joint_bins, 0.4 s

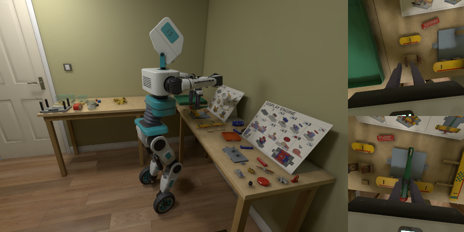R joints 95 13 -98 93 -86 83 -83, 430 -1 93, 1 0 -100, -29 -96 0, 26. L joints 93 41 -97 91 -88 85 -147, 505 211 88, 0 0 -100, -30 -96 0, 30. Torso joints 339. Base. Camera -490 -1144 563, 47 81 -36, 87 -50 2

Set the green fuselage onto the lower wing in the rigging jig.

126 128 126 128 126 126 130 34 128 128 128 128 128 128 128 61 128 128 128 128
